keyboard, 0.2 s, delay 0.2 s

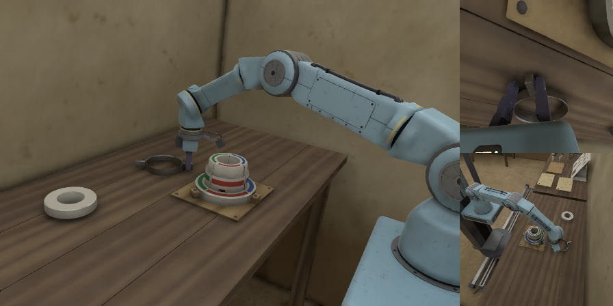R -77 460 1040, 0 100 -1, 9 -1 -100, 30. Base. Camera 1238, 4 37 93, 99 -10 0

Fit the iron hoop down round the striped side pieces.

> s1 x30
